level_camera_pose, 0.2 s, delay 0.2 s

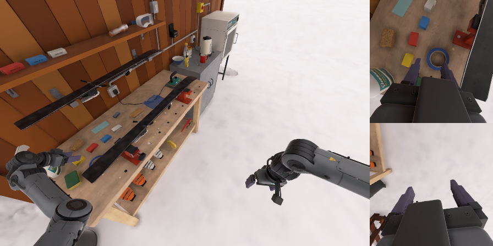R 336 647 188, 0 100 0, 99 0 -10, 94. L -618 693 355, 20 82 54, 94 0 -34, 53. Base. Camera 865, 0 76 66, 100 0 0
R584662297500600500599500490094 L345673339520582554594500466053 B500500500

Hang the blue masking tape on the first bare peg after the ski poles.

R584671297 L345683339
